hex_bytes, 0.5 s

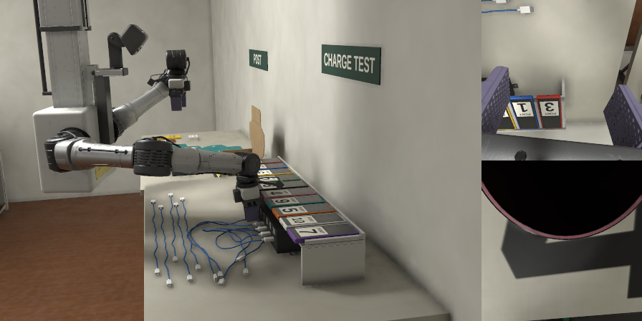R 16 569 1657, 9 100 2, 17 1 -99, 16. L -244 266 2088, 0 100 0, 6 0 100, 94. Base. Camera 613, -1 23 97, 100 3 0

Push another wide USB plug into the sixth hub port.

7FA7FE7FE800800800FFF800800800800800800000802800803
